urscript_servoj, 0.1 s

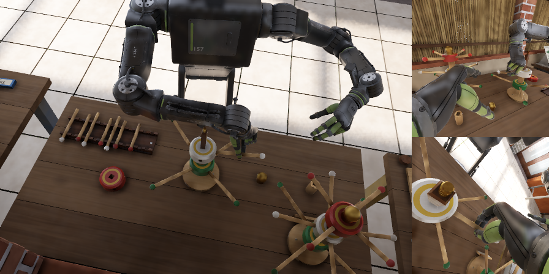R joints 86 4 -83 81 102 -84 -95, 421 99 217, 38 16 -91, -91 24 -34, 7, tips 14 35 124, 23 58 125, 6 58 125, -10 43 56, -22 41 51. L joints -38 53 48 117 124 -60 -18, 336 339 263, 11 -72 -68, -90 22 -38, 96, tips 15 11 124, 24 -105 125, 6 -105 125, -9 -40 66, -22 -39 60. Torso joints 427. Base. Camera 893 -44 1073, -52 3 -85, -2 100 5
servoj([1.4935, 0.0718, -1.4457, 1.4197, 1.7829, -1.4628, -1.6636]) # right
rq_move(236) # right
set_thumb([0.014, 0.035, 0.124]) # right
set_index([0.023, 0.058, 0.125]) # right
set_middle([0.006, 0.058, 0.125]) # right
set_ring([-0.010, 0.043, 0.056]) # right
set_little([-0.022, 0.041, 0.051]) # right
servoj([-0.6601, 0.9328, 0.8329, 2.0339, 2.1567, -1.0442, -0.3178]) # left
rq_move(0) # left
set_thumb([0.015, 0.011, 0.124]) # left
set_index([0.024, -0.105, 0.125]) # left
set_middle([0.006, -0.105, 0.125]) # left
set_ring([-0.009, -0.040, 0.066]) # left
set_little([-0.022, -0.039, 0.060]) # left
set_torso([0.427])
set_base([0.000, 0.000, 0.0000])

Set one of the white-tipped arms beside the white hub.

servoj([1.4938, 0.0769, -1.4445, 1.4253, 1.7839, -1.4648, -1.6630]) # right
rq_move(255) # right
set_thumb([0.016, 0.048, 0.120]) # right
set_index([0.022, 0.052, 0.123]) # right
set_middle([0.006, 0.052, 0.123]) # right
set_ring([-0.011, 0.043, 0.055]) # right
set_little([-0.021, 0.041, 0.051]) # right
set_index([0.023, -0.105, 0.125]) # left
set_little([-0.021, -0.039, 0.059]) # left
